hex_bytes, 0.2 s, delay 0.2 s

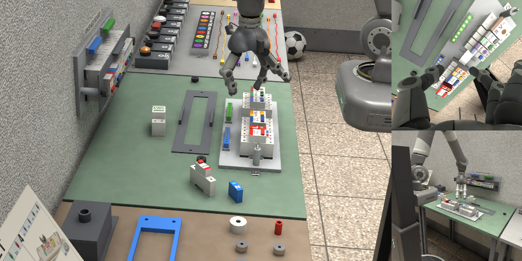R 165 687 1636, 1 100 2, 87 -2 49, 58, tips 0 -42 176, 30 124 157, 0 40 178, -30 122 159. Camera 837, 2 45 89, 100 -4 0

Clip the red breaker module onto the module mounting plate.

7235DD7EA81081F4959D8800800800800800800800800800800800800
